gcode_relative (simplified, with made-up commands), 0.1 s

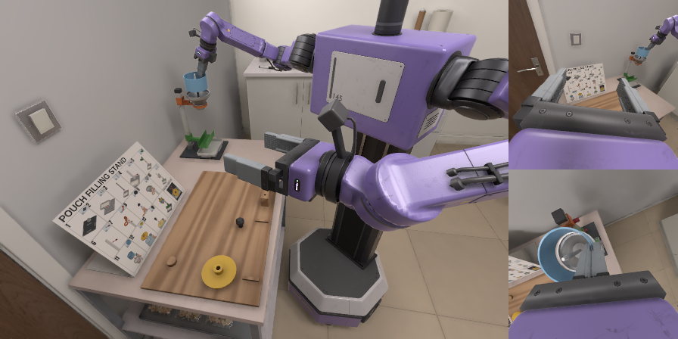R 252 -706 391, 21 -42 -88, -88 -47 1, 5. L 545 80 488, 27 -96 -7, -96 -26 -14, 94. Base. Camera 733 351 710, -45 -65 -62, -79 61 -6

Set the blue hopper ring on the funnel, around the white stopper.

T1 G91 G1 X0.2 Y-0.4 Z-5.6 A0.0 B0.0 C0.0 S0.0
